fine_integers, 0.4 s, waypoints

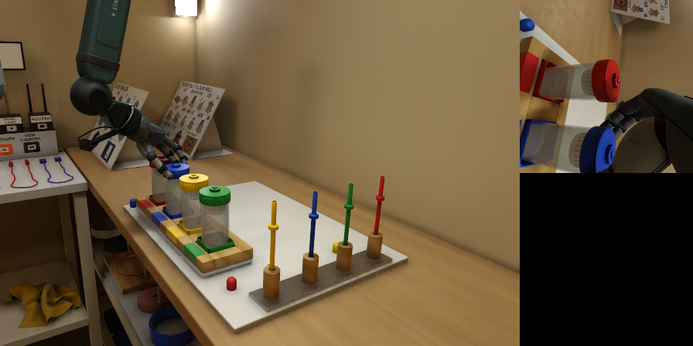R 458 37 151, 45 -42 -79, 68 73 0, 54, tips 15 11 124, 21 80 125, 4 81 125. Base. Camera 137 -797 418, 53 80 -30, 84 -55 2
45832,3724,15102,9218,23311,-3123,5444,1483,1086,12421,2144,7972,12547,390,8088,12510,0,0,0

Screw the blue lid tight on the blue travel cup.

46053,3589,15079,15051,24447,-2195,3594,1915,5489,11098,2018,5150,11808,459,6414,12085,-15,0,-1
